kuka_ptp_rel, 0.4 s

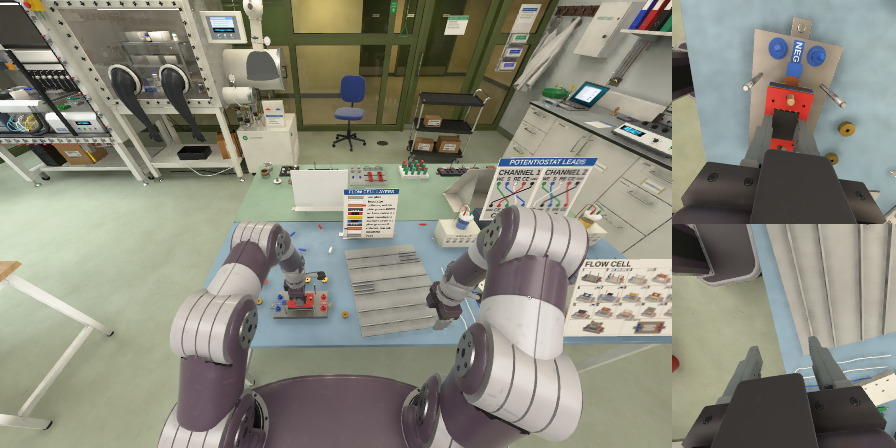R joints 25 12 38 111 0 19 -115, 335 -316 174, 1 0 -100, 100 0 1, 64. L joints -8 42 37 81 0 21 97, 455 131 63, 0 0 -100, 100 -1 0, 31. Torso joints 838. Base. Camera 25 -2 868, 72 -1 -69, -1 -100 0

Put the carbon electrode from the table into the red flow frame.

R: PTP_REL {A1 -0.03, A2 0.06, A3 -0.02, A4 -0.07, A5 -0.02, A6 0.04, A7 0.05}
L: PTP_REL {A1 0.04, A2 0.66, A3 0.01, A4 -0.51, A5 0.00, A6 -0.14, A7 -0.04}
L: GRIP(28.2)
